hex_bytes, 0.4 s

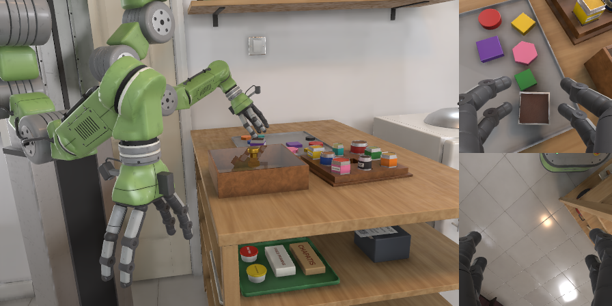R -138 299 519, 0 100 0, 49 0 87, 126, tips 18 -74 147, 18 74 147, -18 74 147, -18 -74 147. L 102 283 1316, 56 82 -13, -22 0 -97, 59, tips 18 37 147, 18 -37 147, -18 -38 147, -18 38 147. Base. Camera 1226, -1 27 96, 100 4 0

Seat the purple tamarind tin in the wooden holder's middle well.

8008008008008008000008008008008008008008008008008008008007147F0958800800800888800800800800800800800800800800800800800800800
